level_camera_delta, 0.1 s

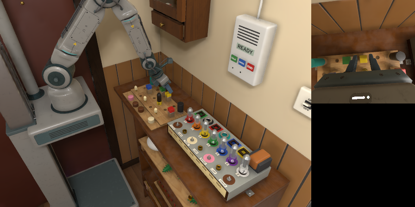R 34 692 1023, 42 88 22, 48 0 -88, 35. Base. Camera 776, -3 61 79, 100 5 0

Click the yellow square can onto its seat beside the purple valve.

R500512500 B500500500
